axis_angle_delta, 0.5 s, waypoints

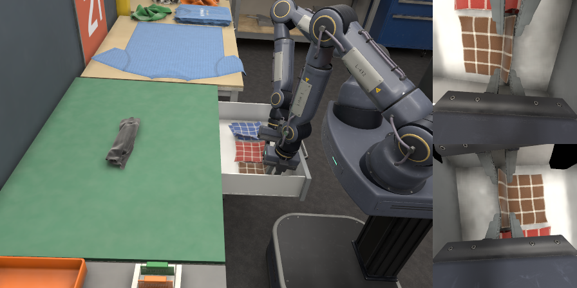R 327 -124 649, 14 47 -87, 99 0 16, 18. L 327 -38 650, 16 -10 -98, -99 0 -17, 18. Base. Camera 565 820 1443, -4 -79 -61, -100 -1 7

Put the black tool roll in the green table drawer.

right position: 2.0 -2.1 10.4; rotation: -0.88 0.47 -0.07 5.1
left position: 1.4 -0.9 9.6; rotation: 0.22 0.97 0.00 3.5
base: 0.0 0.0 0.0
